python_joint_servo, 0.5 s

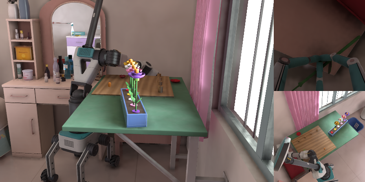R joints 100 14 127 60 97 58 76, 690 -562 327, 11 10 -99, 93 35 14, 0, tips 0 -4 198, 4 3 199, -6 4 199. Torso joints 62. Base. Camera -1501 -1133 1253, 88 39 -28, 41 -91 2
arm.servo_j([1.751, 0.243, 2.212, 1.045, 1.691, 1.017, 1.321])
arm.gripper.move(0.000)
arm.move_thumb(0.000, -0.004, 0.198)
arm.move_index(0.004, 0.003, 0.199)
arm.move_middle(-0.006, 0.004, 0.199)
torso.move(0.062)
base.move(0.000, 0.000, 0.000)

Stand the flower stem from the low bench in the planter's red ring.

arm.servo_j([1.956, 0.092, 2.164, 1.435, 1.705, 1.075, 1.156])
arm.gripper.move(0.017)
arm.move_thumb(0.000, 0.012, 0.192)
arm.move_index(-0.015, -0.008, 0.189)
arm.move_middle(0.014, -0.009, 0.189)
